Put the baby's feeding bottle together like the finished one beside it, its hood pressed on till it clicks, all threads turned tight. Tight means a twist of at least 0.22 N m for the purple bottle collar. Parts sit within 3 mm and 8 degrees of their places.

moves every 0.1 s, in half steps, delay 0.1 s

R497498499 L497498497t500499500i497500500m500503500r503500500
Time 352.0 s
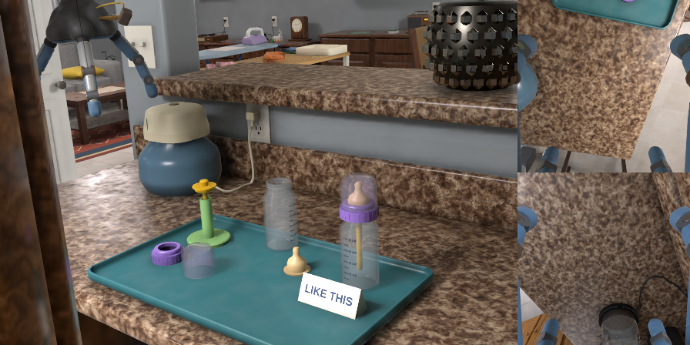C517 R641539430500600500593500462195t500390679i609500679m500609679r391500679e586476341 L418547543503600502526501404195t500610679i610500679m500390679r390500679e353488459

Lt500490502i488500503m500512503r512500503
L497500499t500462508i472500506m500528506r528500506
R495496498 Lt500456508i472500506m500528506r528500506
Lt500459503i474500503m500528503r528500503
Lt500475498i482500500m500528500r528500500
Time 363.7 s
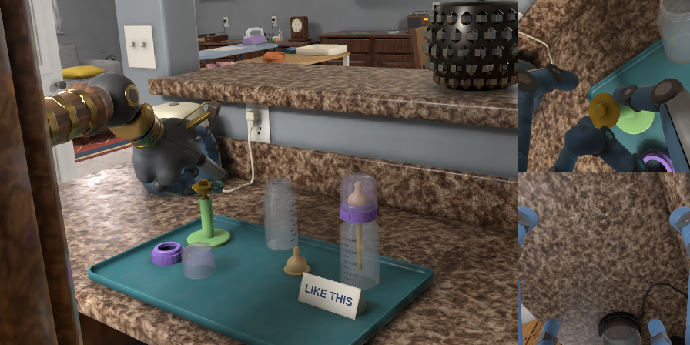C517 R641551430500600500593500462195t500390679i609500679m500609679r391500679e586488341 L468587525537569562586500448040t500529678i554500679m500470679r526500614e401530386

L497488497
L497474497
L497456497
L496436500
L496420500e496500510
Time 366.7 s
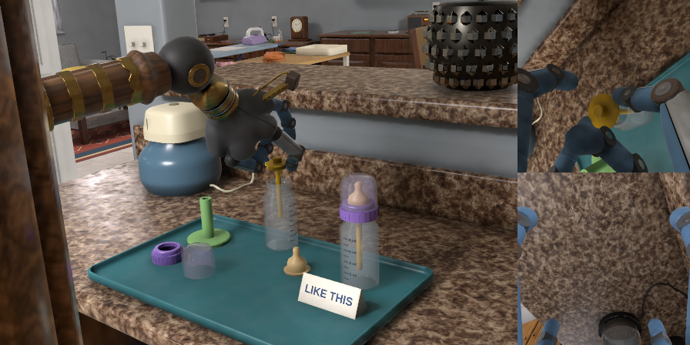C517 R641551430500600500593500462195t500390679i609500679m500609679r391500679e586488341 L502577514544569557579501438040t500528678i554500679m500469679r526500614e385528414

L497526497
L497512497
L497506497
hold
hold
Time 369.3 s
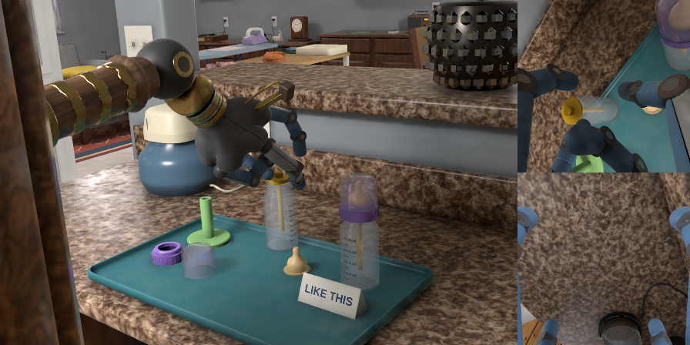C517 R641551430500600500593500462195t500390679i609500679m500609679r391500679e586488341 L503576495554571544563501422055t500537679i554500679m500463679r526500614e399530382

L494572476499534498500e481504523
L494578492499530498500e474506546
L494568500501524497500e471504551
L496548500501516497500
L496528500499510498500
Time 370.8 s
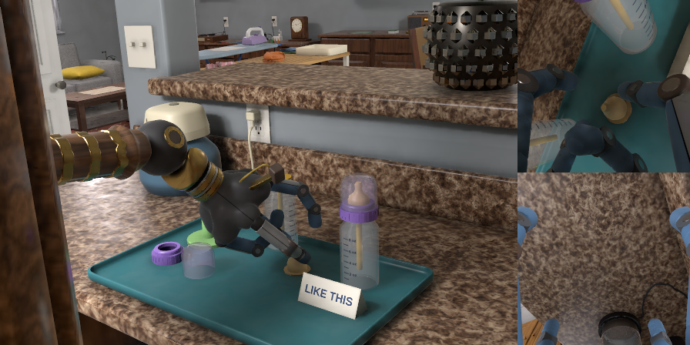C517 R641551430500600500593500462195t500390679i609500679m500609679r391500679e586488341 L507606489567570524534500406055t500537679i554500679m500463679r526500614e392530395

L497522499
L497514499
L497506497
hold
hold
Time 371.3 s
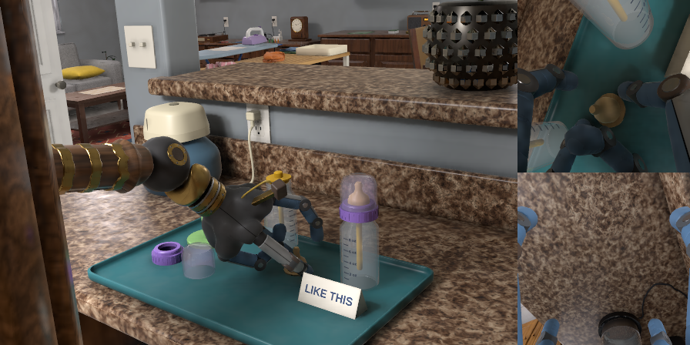C517 R641551430500600500593500462195t500390679i609500679m500609679r391500679e586488341 L507611488567570524534500406055t500537679i554500679m500463679r526500614e391530399

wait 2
Lt500488501m500507501
hold
Lt500488500m500507501
Lt500494499m500508500
Lm500509499
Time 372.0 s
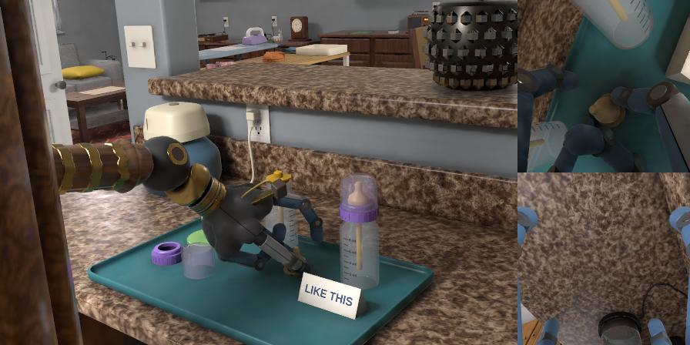C517 R641551430500600500593500462195t500390679i609500679m500609679r391500679e586488341 L507611489567570524534500406039t500527680i554500679m500468680r526500614e391530398

hold
Lt500499499m499508498
Lt500497498m499510496
Lt500496498m499512495
Lt500494497m499512494
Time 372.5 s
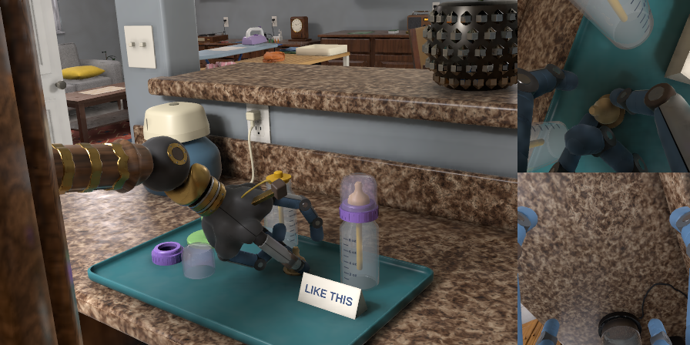C517 R641551430500600500593500462195t500390679i609500679m500609679r391500679e586488341 L507611489567570524534500406028t500524680i554500679m500476680r526500614e391530398

Lt500492496m500512494
Lt500490496m501511494
L497496499
L497488499
L497474499500498500500
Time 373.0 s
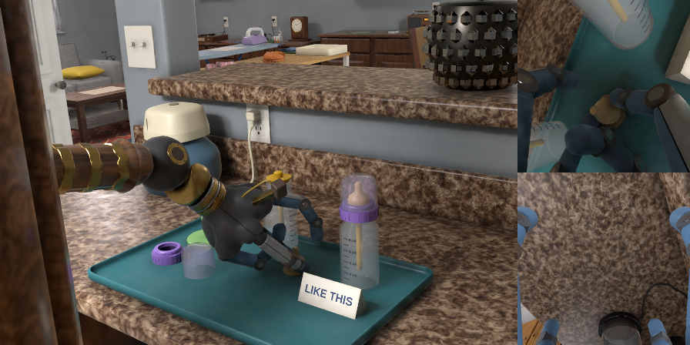C517 R641551430500600500593500462195t500390679i609500679m500609679r391500679e586488341 L507611489567570524534500406026t500524680i554500679m500478679r526500614e391530398

L497450497500496500500
L497424497500496500500
L497402499500494500500
L496392506500490500500
L492396523501488502500
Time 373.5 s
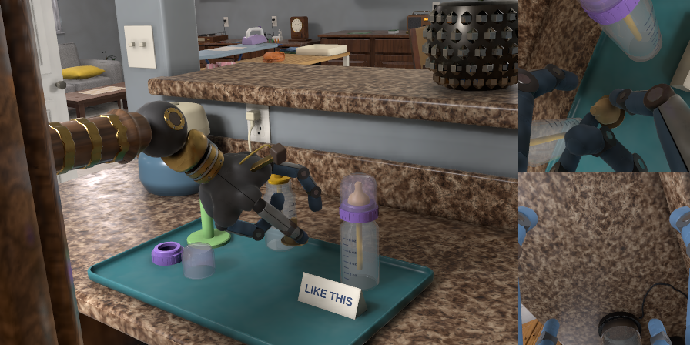C517 R641551430500600500593500462195t500390679i609500679m500609679r391500679e586488341 L507595489566570527537500407026t500523680i554500679m500478679r526500614e394530390

L487406547500486500500
L482424570500486500500
L479444585500488500500e458494606
L481466579501490497500e462490600
L481484564501492497500e472488574
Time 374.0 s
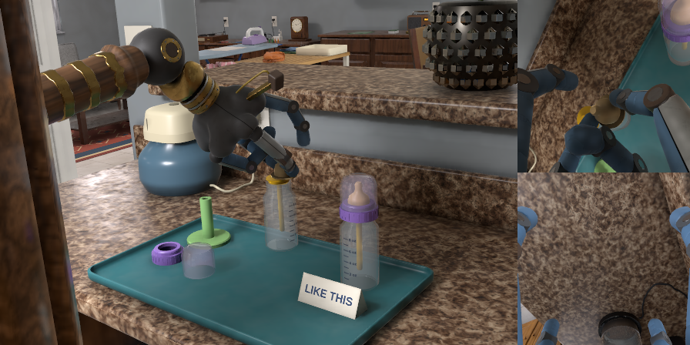C517 R641551430500600500593500462195t500390679i609500679m500609679r391500679e586488341 L504572504561571535549501413026t500523680i554500679m500478679r526500614e389530403

L489498537501494497500
L494504516502496499500
L494504502
hold
hold
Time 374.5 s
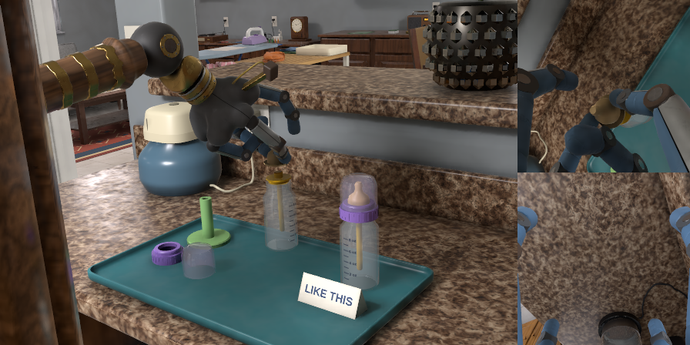C517 R641551430500600500593500462195t500390679i609500679m500609679r391500679e586488341 L502571514560570538553501415026t500523680i554500679m500478679r526500614e386528412

hold
hold
hold
L499506498499500498500
L499516498
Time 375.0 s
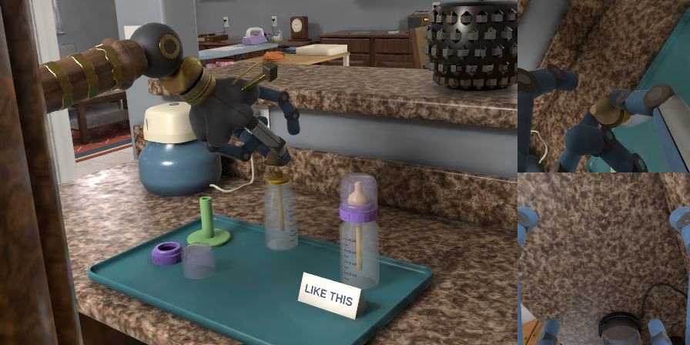C517 R641551430500600500593500462195t500390679i609500679m500609679r391500679e586488341 L501571514560570538553501415026t500523680i554500679m500478679r526500614e386528412

L499522498499500498500
L499526498
L497520499
L497510497
L497502497
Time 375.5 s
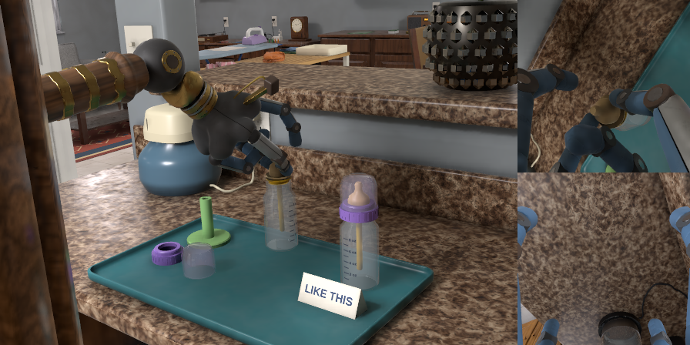C517 R641551430500600500593500462195t500390679i609500679m500609679r391500679e586488341 L502577514561570538553500415026t500523680i554500679m500478679r526500614e386528412

hold
hold
hold
Lt500510498m500493500
hold
Lt500510498m500493500
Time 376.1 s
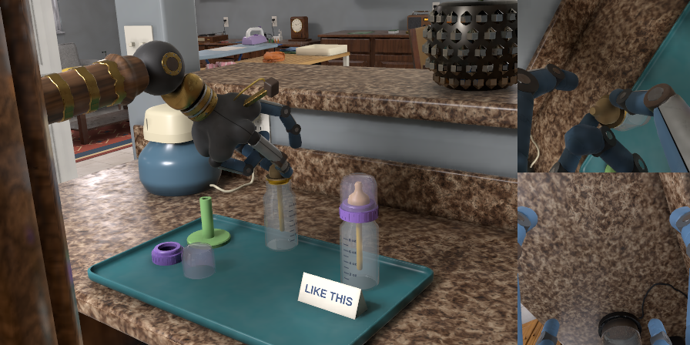C517 R641551430500600500593500462195t500390679i609500679m500609679r391500679e586488341 L502578514561570538553500415028t500525679i554500679m500477679r526500614e386528412

Lt500513499m500493499
Lt500516501m500493499
Lt500512502m500492500
Lm500490501
Lt500501501m500489501
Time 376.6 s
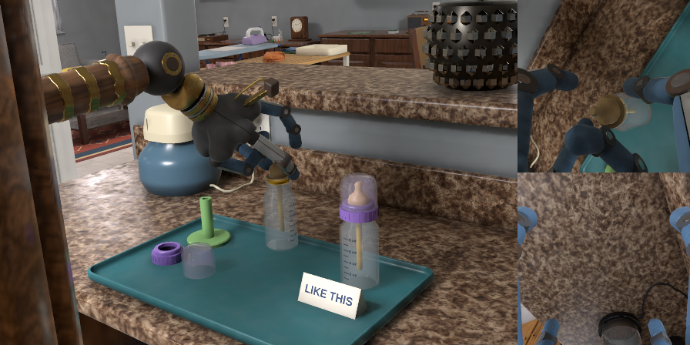C517 R641551430500600500593500462195t500390679i609500679m500609679r391500679e586488341 L502578514561570538553500415062t500547678i554500679m500465678r526500614e386528412

Lm500490501
hold
Lm500497500
hold
hold
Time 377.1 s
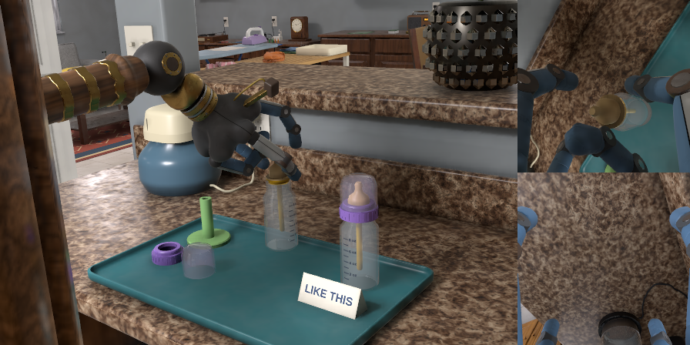C517 R641551430500600500593500462195t500390679i609500679m500609679r391500679e586488341 L502578514561570538553500415075t500548679i554500679m500453679r526500614e386528412

L495490498498500501500
L492484497496498502500
L481482497492494501500
L467486494486490504500
L448492494477482507500
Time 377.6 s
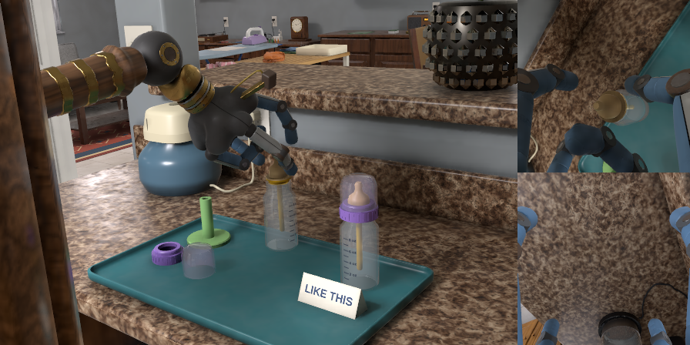C517 R641551430500600500593500462195t500390679i609500679m500609679r391500679e586488341 L500575514560572537555497416075t500548679i554500679m500453679r526500614e386528412

L432502492470476510500
L420514490465472515500
L415524488464468517500
L411526489465464519500
L411526489465462521500e484492535
